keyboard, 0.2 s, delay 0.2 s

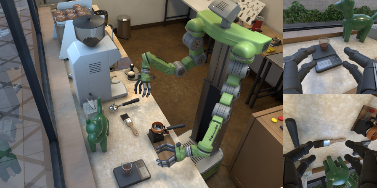R 28 1145 1318, -14 87 -48, 55 -33 -76, 70, tips 18 -44 146, 18 43 147, -18 43 147, -18 -43 146. L 125 1179 825, -97 26 -1, -1 1 100, 61, tips 18 39 147, 18 -39 146, -18 -39 146, -18 39 146. Base. Camera 1321, 1 66 75, 100 -2 0

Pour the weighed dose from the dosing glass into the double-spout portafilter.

R> d1 s2 L> d1 f1 s2 B 20 47 -4.1
